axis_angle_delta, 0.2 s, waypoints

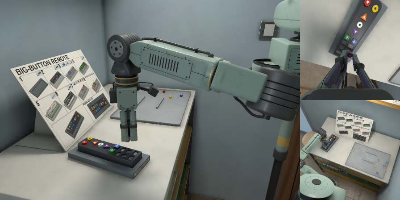R 644 260 94, -1 -1 -100, 30 -95 0, 14. Camera 444 845 419, 22 -92 -34, -97 -23 0

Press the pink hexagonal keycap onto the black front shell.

position: 0.0 2.8 -0.9; rotation: 0.63 -0.55 -0.54 0.7; gripper: 0.8
